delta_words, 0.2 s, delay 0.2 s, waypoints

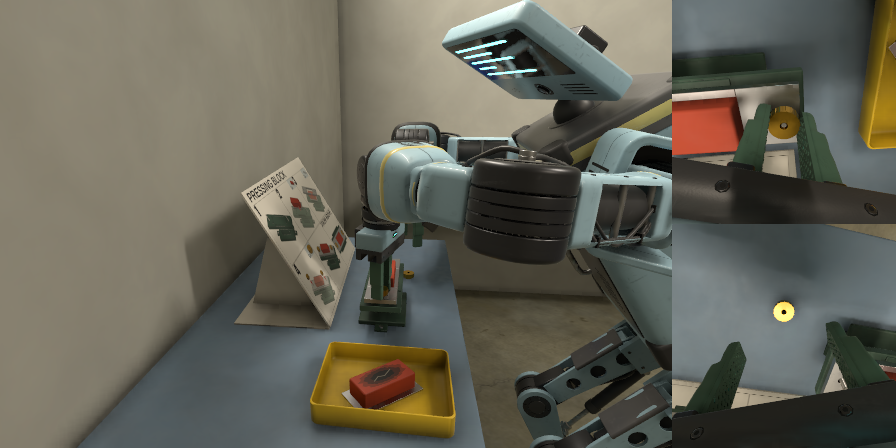R 160 322 920, 0 100 0, 24 0 -97, 72. L 70 341 690, -1 100 0, -47 0 -88, 25. Base. Camera 1229, -1 30 95, 100 3 0

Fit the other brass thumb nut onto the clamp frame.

R left 1 near 1 L tipnear 1 cw 35 close 6 B501500500
